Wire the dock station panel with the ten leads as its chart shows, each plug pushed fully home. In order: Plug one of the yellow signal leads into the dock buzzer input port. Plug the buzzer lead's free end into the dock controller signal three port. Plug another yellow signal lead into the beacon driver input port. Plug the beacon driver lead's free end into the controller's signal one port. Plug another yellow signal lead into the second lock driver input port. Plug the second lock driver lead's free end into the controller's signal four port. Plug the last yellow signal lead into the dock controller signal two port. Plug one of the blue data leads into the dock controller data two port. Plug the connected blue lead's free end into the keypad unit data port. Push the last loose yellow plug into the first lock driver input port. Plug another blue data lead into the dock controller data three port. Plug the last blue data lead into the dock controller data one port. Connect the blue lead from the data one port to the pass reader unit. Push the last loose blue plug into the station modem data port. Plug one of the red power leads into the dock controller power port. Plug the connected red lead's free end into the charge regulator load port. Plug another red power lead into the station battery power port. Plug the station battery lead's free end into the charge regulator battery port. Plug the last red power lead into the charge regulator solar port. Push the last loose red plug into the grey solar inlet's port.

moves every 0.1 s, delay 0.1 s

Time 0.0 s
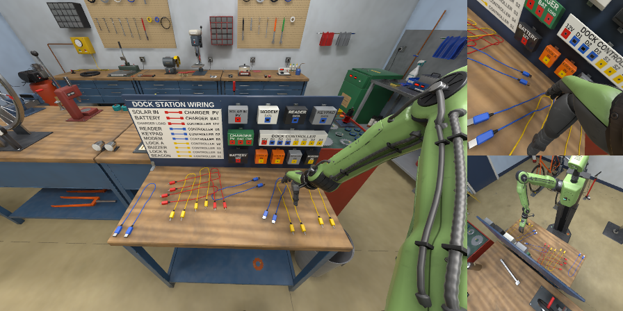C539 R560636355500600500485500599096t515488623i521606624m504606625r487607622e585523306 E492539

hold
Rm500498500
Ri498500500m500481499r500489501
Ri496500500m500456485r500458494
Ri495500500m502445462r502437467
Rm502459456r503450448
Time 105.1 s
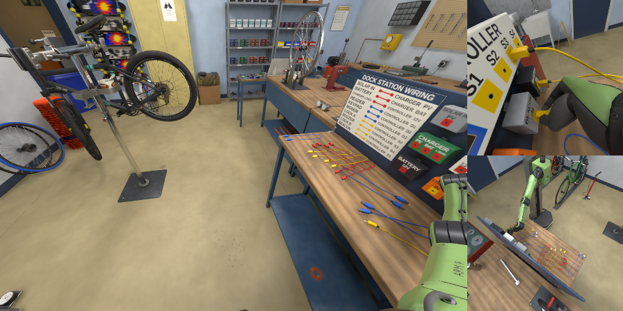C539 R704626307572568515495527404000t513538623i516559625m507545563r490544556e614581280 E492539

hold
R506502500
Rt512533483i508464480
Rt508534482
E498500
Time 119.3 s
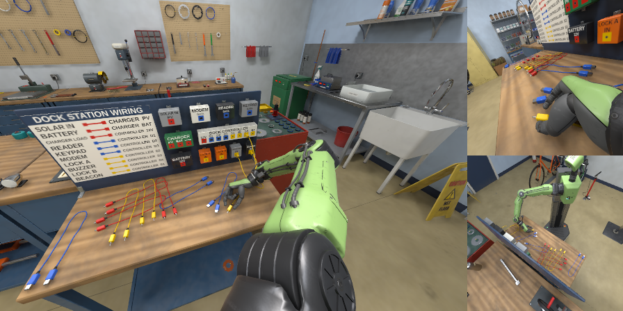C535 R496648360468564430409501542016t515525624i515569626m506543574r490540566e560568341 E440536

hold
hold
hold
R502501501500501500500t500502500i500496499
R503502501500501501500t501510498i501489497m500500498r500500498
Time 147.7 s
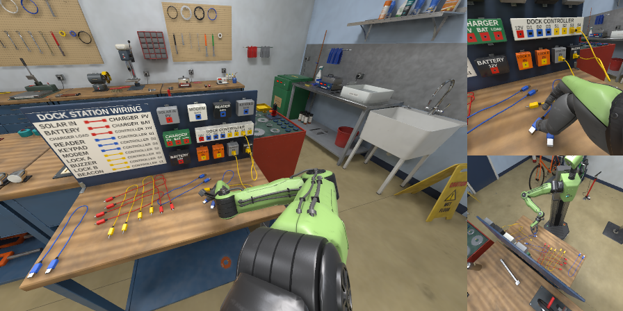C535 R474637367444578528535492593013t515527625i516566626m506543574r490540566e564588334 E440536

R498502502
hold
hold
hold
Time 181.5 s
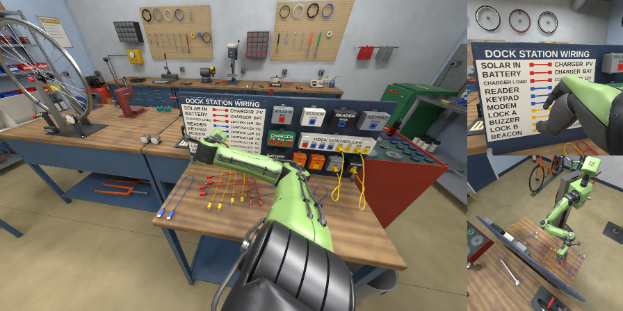C535 R474591405467569565556459572016t515525624i515568625m507543574r490540566e547589342 E440536

R499525500e502520499
R500524501e501521500
R500522500e500521500
R500520499e499521500
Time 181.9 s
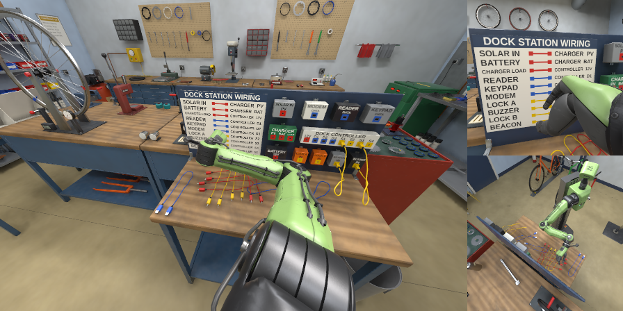C535 R475593405466569564556460572016t515525624i515568625m507543574r490540566e547589342 E440536

R499521499e499522500
R499519500e499522500
R499514500e497521501
R500507500e498512501
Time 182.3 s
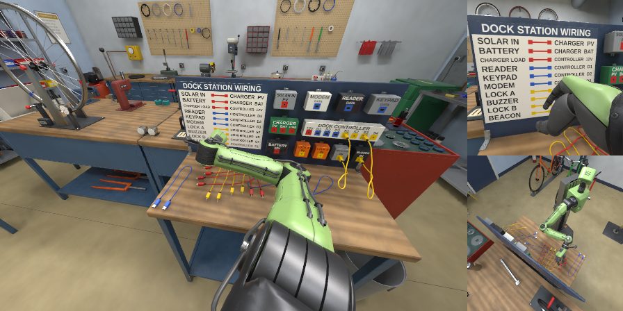C535 R475592405466569564556460572016t515525624i515568625m507543574r490540566e547589342 E440536

hold
hold
hold
R500500500
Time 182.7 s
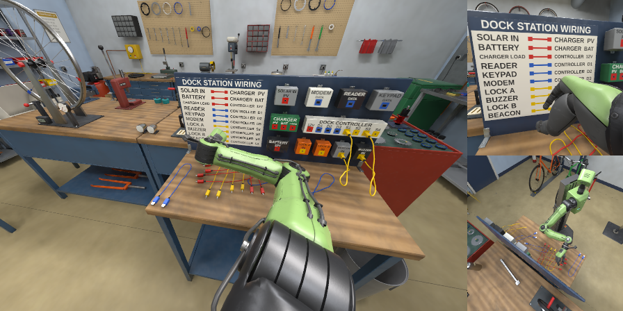C535 R474591405467569565556459572016t515525624i515568625m507543574r490540566e547589342 E440536

hold
R496505501501496500500
R491511501503491500500
R486517502503485500500
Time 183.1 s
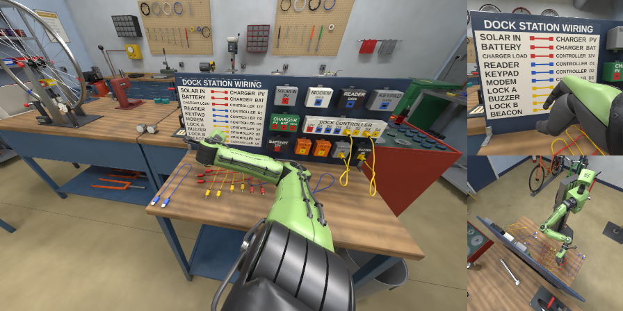C535 R473593405464568564553458574016t515525624i515568625m507543574r490540566e548589342 E440536

R481522502503480500500
R479525501501478500500
R479525499498478500500
R480522500497479501500
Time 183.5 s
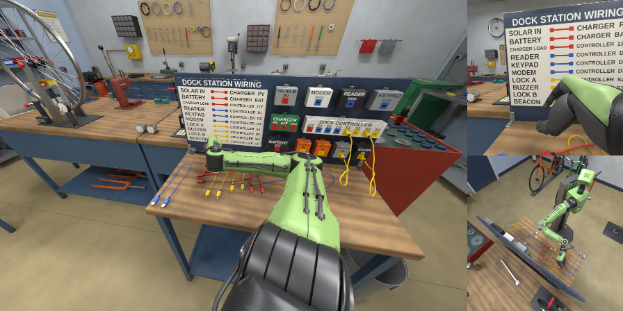C535 R465602406447566553530456585016t515525624i515568625m507543574r490540566e554579342 E440536

R483520501496480502500
R486516502495480502500
R489512503496481502500
R491507504496482501500
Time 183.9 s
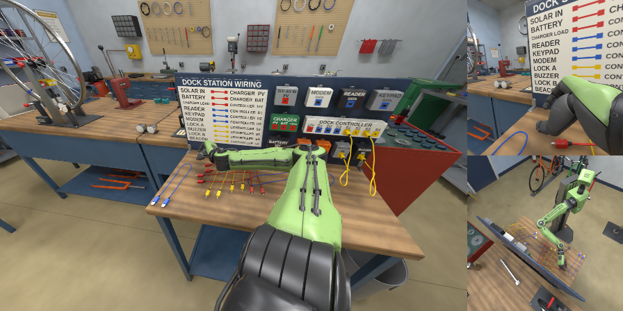C535 R457610406433567531504462592016t515525624i515568625m507543574r490540566e556573343 E440536

R495505504496482501500
R497504501496482501500
R500503497496482500500
R502504493496481499500
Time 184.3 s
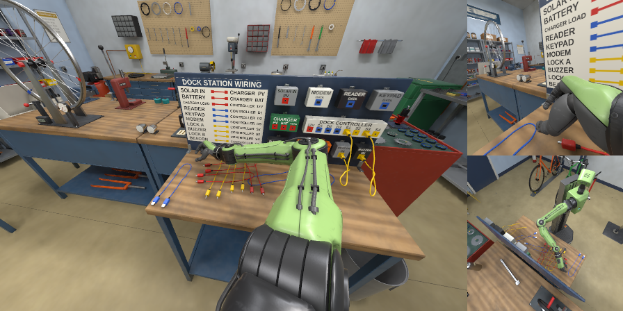C535 R455612405426567507479467592016t515525624i515568625m507543574r490540566e556567344 E440536

R504504490495480498500
R507504486495479497500
R510504482495478497500
R513504479494478497500
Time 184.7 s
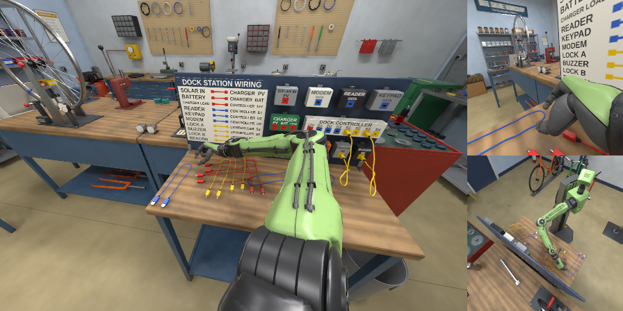C535 R458614400431569480451474583016t515525624i515568625m507543574r490540566e554562345 E440536

R516503477494478496500
R518502475494477496500
R521501472493477496500
R525499472493476496500
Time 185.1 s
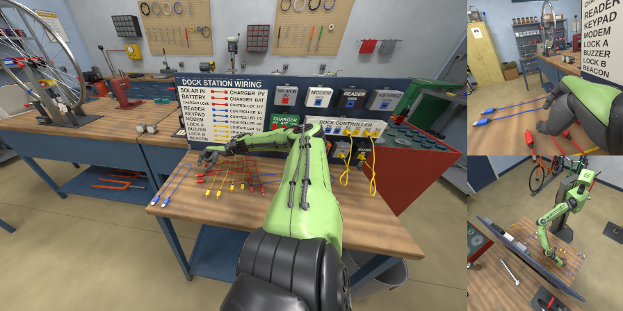C535 R466616388446570453425484564016t515525624i515568625m507543574r490540566e552558346 E440536

R529498473493476495500
R535500476493477494500
R539503480494479494500
R531510491498488495500
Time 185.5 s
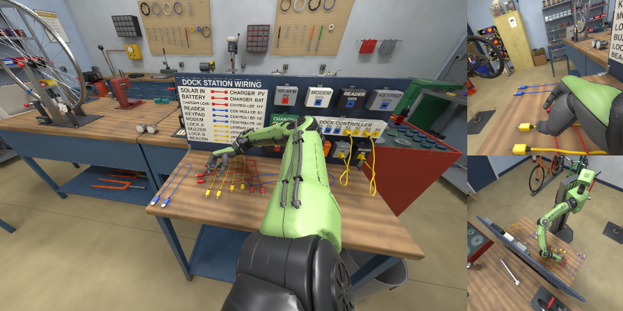C535 R481616377471567432407496536016t515525624i515568625m507543574r490540566e549554347 E440536

R519515501502497495500
R509511503
hold
R500500500501500500500
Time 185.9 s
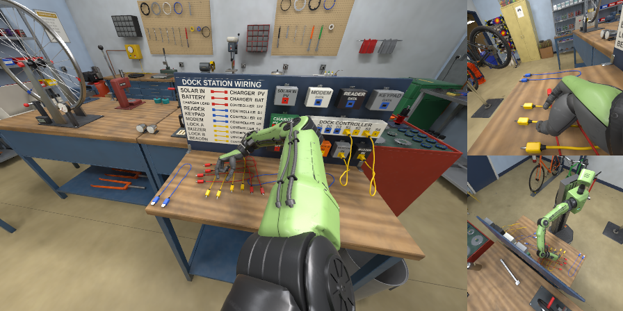C535 R488621377479569431405500530016t515525624i515568625m507543574r490540566e547554348 E440536

hold
R499500499500500500500
R496502490498498500500
R494505480496495501500
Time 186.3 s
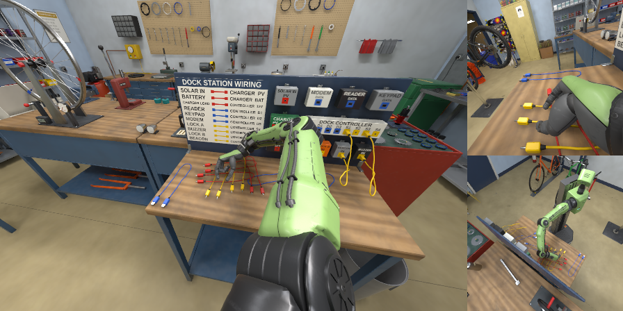C535 R488621376479569431404500529016t515525624i515568625m507543574r490540566e547554348 E440536

R493508475496495502500
R493510473496495502500
R494511479
R496512487500499500500
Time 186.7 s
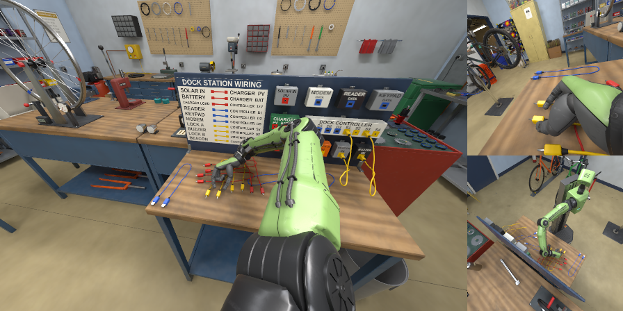C535 R485624365483564425402499522016t515525624i515568625m507543574r490540566e548555348 E440536

R499510494
R500507498501501500500
hold
hold
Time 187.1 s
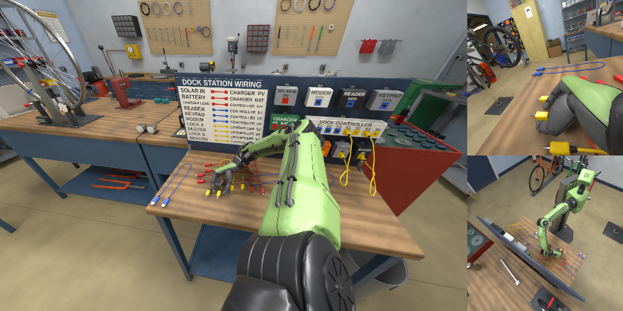C535 R485628363483565426403499523016t515525624i515568625m507543574r490540566e549556347 E440536

hold
Rt500505500i500495500
hold
Rt500505500i500495500
Rt500504500i501495500
Rt500504500i501495500
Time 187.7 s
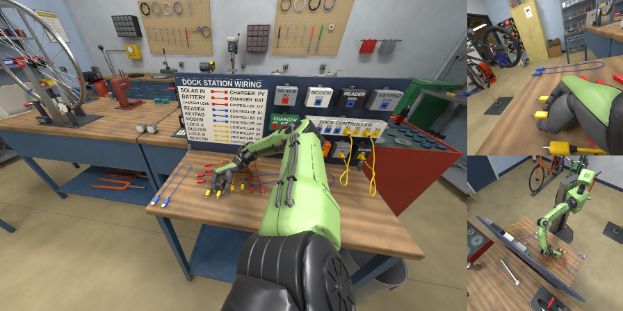C535 R485628363482565426403499523009t515530624i515564625m507543574r490540566e549556347 E440536

Rt500504500i501495500
Rt500505500i500495500
Rt500504499i500496499
Rt501514495i502486495m500500498r500500498
